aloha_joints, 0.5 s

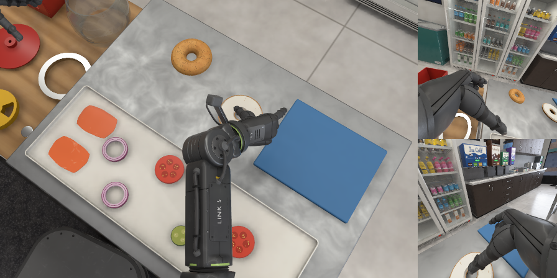R joints 26 54 -30 99 10 -63 119, 616 -391 993, 67 23 -70, 37 -93 5, 60, tips 13 -11 103, 13 89 104, 5 36 62, -9 33 56, -18 33 50. L joints 55 50 -51 117 52 -57 95, 553 92 1118, 13 -77 -63, -96 -24 10, 81, tips 13 10 103, 18 -89 104, 3 -89 105, -11 -90 102, -24 -88 86. Torso joints 786. Base. Camera 254 -452 1765, 31 16 -94, 42 -91 -1
[0.961, 0.864, -0.892, 2.038, 0.910, -1.001, 1.652, 1.00, 0.013, 0.010, 0.103, 0.018, -0.089, 0.104, 0.003, -0.089, 0.105, -0.011, -0.090, 0.102, -0.024, -0.088, 0.086, 0.462, 0.935, -0.530, 1.736, 0.171, -1.091, 2.076, 0.75, 0.013, -0.011, 0.103, 0.013, 0.089, 0.104, 0.005, 0.036, 0.062, -0.009, 0.033, 0.056, -0.018, 0.033, 0.050, 0.786, 0.000, 0.000, 0.000]

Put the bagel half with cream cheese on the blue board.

[0.961, 0.864, -0.892, 2.038, 0.911, -1.001, 1.652, 1.00, 0.013, 0.010, 0.103, 0.018, -0.089, 0.104, 0.003, -0.089, 0.105, -0.011, -0.090, 0.102, -0.024, -0.088, 0.086, 0.461, 0.925, -0.529, 1.736, 0.201, -1.122, 2.091, 0.75, 0.013, -0.010, 0.103, 0.013, 0.089, 0.104, 0.005, 0.036, 0.063, -0.009, 0.033, 0.056, -0.017, 0.033, 0.050, 0.786, 0.000, 0.000, 0.000]
